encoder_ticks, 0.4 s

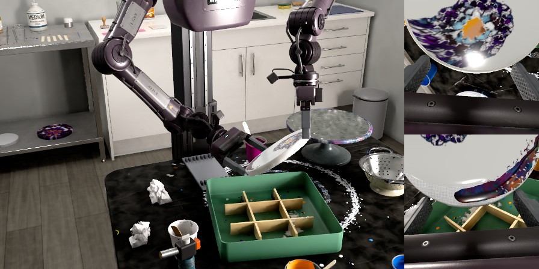R joints 35 43 -110 89 54 -16 65, 480 -113 183, 87 38 -29, 36 -92 -15, 110. L joints 90 5 -110 66 -60 -2 24, 593 -27 300, 24 -11 -97, -74 62 -25, 110. Torso joints 930. Base. Camera 1480 -822 819, -80 43 -41, 48 87 -2
2447,2536,799,3060,2668,1869,2791,110,3071,2105,798,2805,1370,2027,2318,110,930,0,0,2048

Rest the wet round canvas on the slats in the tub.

2461,2542,800,3066,2653,1889,2798,110,3065,2082,797,2777,1351,2053,2314,110,930,0,0,2048
